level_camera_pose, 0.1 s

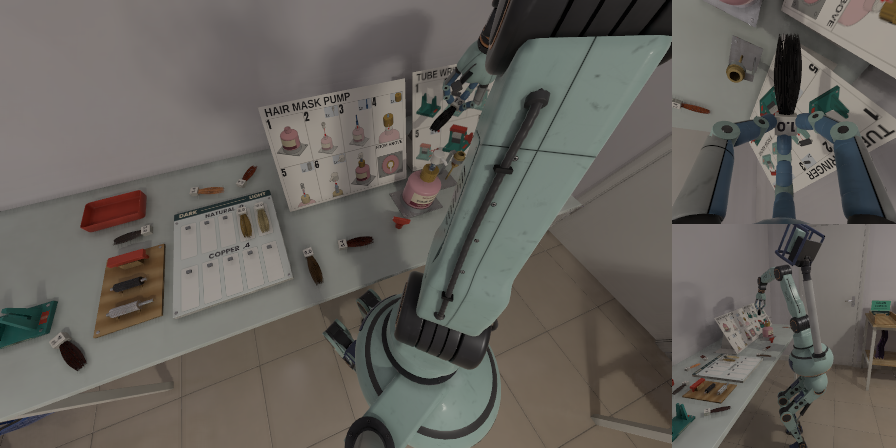R 333 342 593, 11 95 30, -26 -27 93, 19, tips 0 -18 147, 18 13 146, -11 7 144. Base. Camera 598, 0 86 52, 100 0 0
R583585398511595530474473593019t500500500i500500500m500500500 B500500500

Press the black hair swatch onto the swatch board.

R568585395508593537465468588004t500522488i475479482m519489487
